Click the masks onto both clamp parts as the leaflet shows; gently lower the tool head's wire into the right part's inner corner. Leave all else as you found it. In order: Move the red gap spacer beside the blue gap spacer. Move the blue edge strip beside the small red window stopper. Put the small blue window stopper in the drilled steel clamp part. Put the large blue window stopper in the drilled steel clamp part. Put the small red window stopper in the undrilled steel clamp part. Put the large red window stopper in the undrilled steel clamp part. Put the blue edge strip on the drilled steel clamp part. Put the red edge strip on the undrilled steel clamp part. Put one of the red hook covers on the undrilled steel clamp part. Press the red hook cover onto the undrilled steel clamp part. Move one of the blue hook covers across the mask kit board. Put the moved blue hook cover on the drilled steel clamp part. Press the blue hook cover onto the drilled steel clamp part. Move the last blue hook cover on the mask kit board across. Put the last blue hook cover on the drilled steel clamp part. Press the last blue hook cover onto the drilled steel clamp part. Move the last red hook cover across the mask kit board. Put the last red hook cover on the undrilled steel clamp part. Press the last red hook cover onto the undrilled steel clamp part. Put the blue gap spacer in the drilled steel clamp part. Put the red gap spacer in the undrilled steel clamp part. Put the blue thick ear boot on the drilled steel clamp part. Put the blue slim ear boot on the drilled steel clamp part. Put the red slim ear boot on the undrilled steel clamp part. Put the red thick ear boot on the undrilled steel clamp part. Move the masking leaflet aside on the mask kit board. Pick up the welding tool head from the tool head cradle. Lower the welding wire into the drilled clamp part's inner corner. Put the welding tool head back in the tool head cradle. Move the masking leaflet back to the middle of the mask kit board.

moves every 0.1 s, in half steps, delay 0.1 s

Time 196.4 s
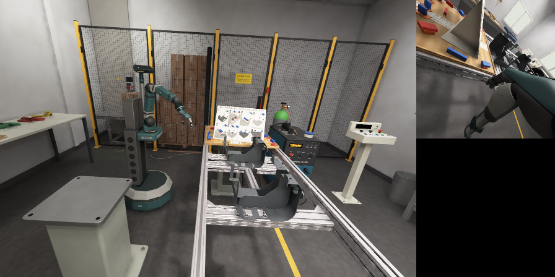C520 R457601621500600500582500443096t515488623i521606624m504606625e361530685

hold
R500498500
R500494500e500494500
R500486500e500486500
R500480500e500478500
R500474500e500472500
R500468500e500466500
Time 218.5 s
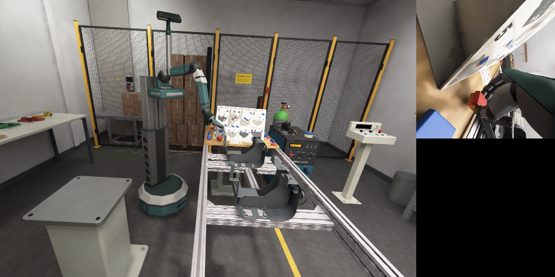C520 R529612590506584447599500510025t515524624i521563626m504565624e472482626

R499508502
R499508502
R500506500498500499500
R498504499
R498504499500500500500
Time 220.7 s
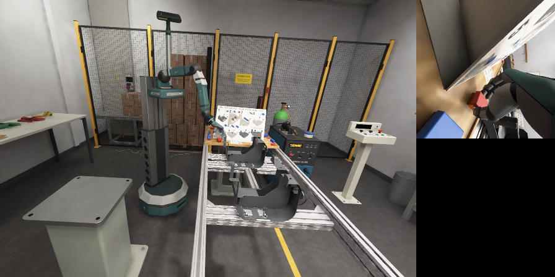C520 R529615590506584446599500511034t515519625i521568626m504570624e472485626

Rt500499500
Rt500502500i500501500
hold
Ri500499500
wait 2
R500474500
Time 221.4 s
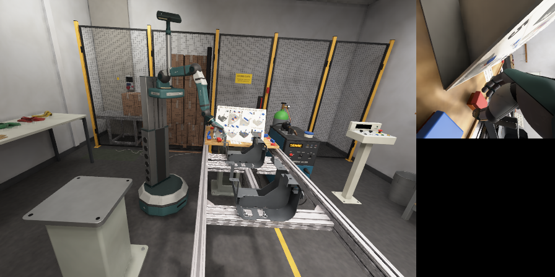C520 R529615590506584446599500511042t515518625i521575625m504575625e472485626

R500446500
R498420499
R498402499
R500392500
R500392500
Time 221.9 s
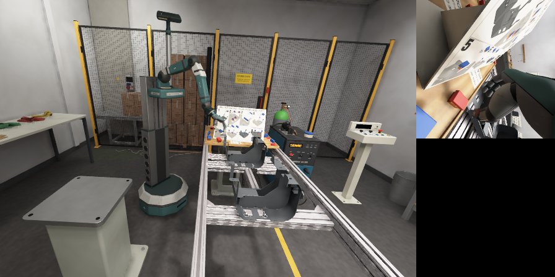C520 R529593591506584446599499511042t515518625i521575625m504575625e467466629

R497394503
R494396510504502500500
R484410534511504500500
R473432560515506500500
R462462580520508500500
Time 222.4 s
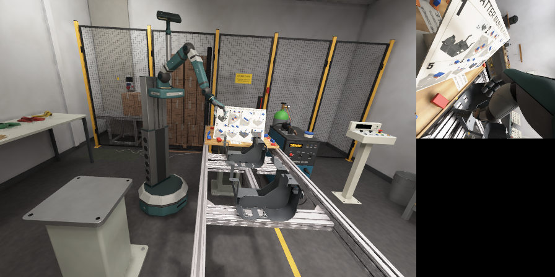C520 R526568598506587452600498508042t515518625i521575625m504575625e455444638

R458486591524510499500
R455498592526512500500
R453500593526512500500
R446500592525512502500
R443504589525512502500
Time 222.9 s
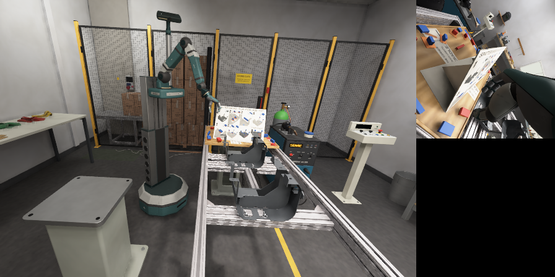C520 R513566623502596472600497498042t515518625i521575625m504575625e449435648

R445522581523512503500
R454544570522512505500
R477572540516510502500
R499596513508506501500
R513606495502504501500
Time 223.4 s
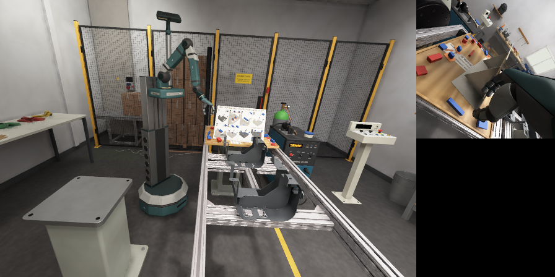C520 R504581638499599487599500488042t515518625i521575625m504575625e458442649

R516604487
R514592486500502500500
R512574488
R508554490501502498500
R505536493
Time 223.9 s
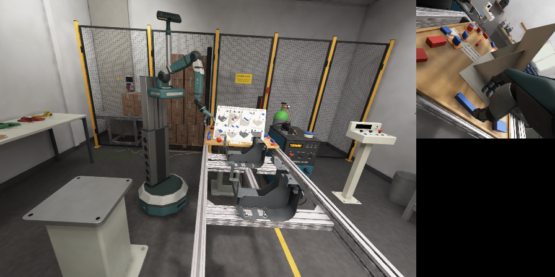C520 R507604634498599487599500486042t515518625i521575625m504575625e472463644

R502518496
hold
R500500500500500500500
hold
Rt500506500i500496500m500496500
hold
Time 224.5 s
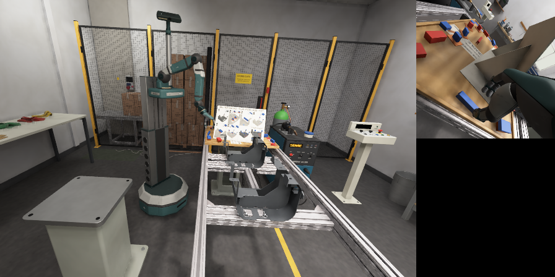C520 R508606634498599487599500485040t515519625i521574625m504574625e473465643

Ri500496500m500496500
Rt500505499i500496500m500496500
Ri500496500m500496500
Rt500503500i500496500m500496500
Rt500503500i500499500m500499500
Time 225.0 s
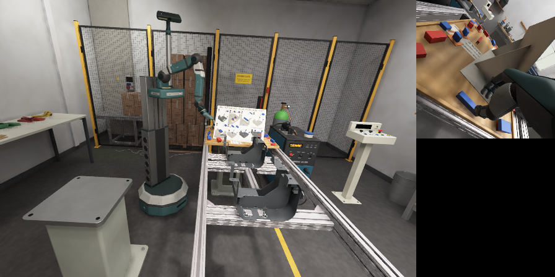C520 R508606634498599487599500485026t515526624i521568625m504567625e473465643

Rt500501500i500499500m500499500
R500502500t500506499i500496500m500498500
R500510500502502501500t500499500i500501500m500501500
R500518500503504499500t500506499i500497499m500498500
R499530502503504499500t500497500i500501500m500501500
R501536503503504499500
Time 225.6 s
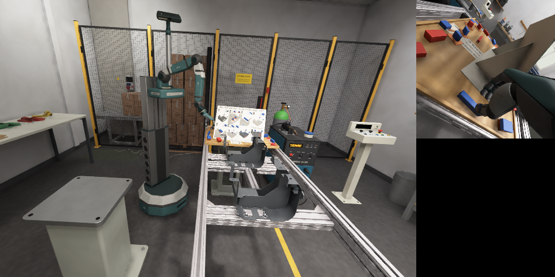C520 R507609634498599489599500484020t515531624i521565625m504566625e474469643

R500536500t500496501
R500530500
R500520500
R500512500
R500506500
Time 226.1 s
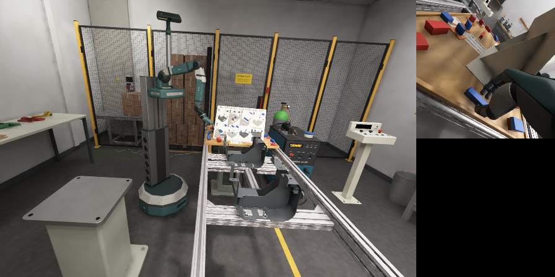C520 R508616634498599490598500482025t515527624i521566625m504567625e477476642

hold
hold
Rt500506500i500496500m500496500
hold
Ri500496500m500496500
Rt500505500i500496500m500496500
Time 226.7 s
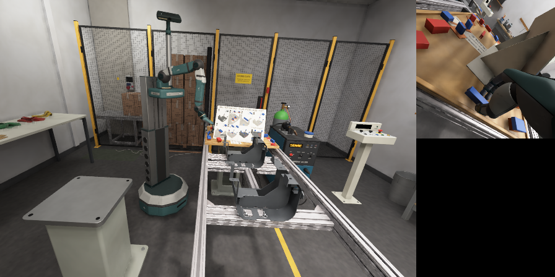C520 R508617634498599490598500482018t515531624i521563625m504564625e477476642

Rt500504500i500496500m500496500
Rt500504500i500496500m500496500
Rt500499500i499500500m500495500
Rt500507497i499496498m500499499
Rt501515495i499492497m500497498
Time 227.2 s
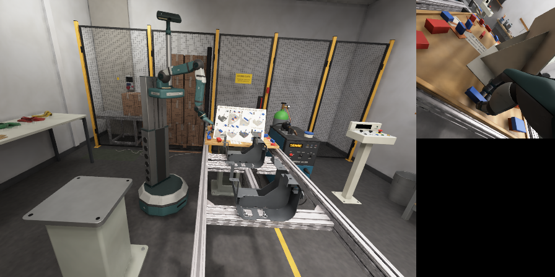C520 R508617634498599490598500482012t515533625i521560626m504559626e477476642

Rt502522492i500488496m500496497
R500496500t502519493
R500476500m500494497
R500452500i499488495
R497426503
